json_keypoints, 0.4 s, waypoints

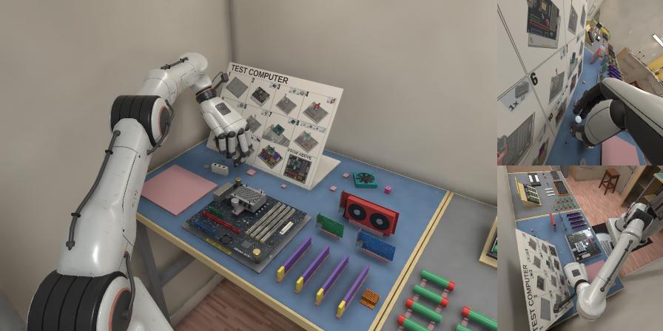R 614 400 42, 0 0 -100, 15 -99 0, 24, tips 21 44 177, 34 89 178, 9 89 178, -14 57 93, -30 56 84. Base. Camera 65 -424 667, 49 67 -56, 79 -61 -4
{"arm": {"points": [614.3, 399.5, 162.4, 611.1, 421.4, 42.5, 617.7, 378.1, 42.4], "thumb": [21.2, 43.8, 176.5], "index": [33.5, 88.9, 177.9], "middle": [9.1, 89.0, 178.1], "ring": [-13.7, 57.0, 93.4], "little": [-30.3, 55.6, 84.4]}, "base": [0.0, 0.0, 0.000]}

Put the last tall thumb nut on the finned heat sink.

{"arm": {"points": [614.8, 399.5, 162.2, 612.0, 419.8, 42.3, 618.1, 380.1, 42.2], "thumb": [21.2, 46.8, 176.5], "index": [33.5, 86.9, 177.9], "middle": [9.1, 86.0, 178.1], "ring": [-13.8, 56.7, 93.2], "little": [-30.0, 55.7, 84.4]}}
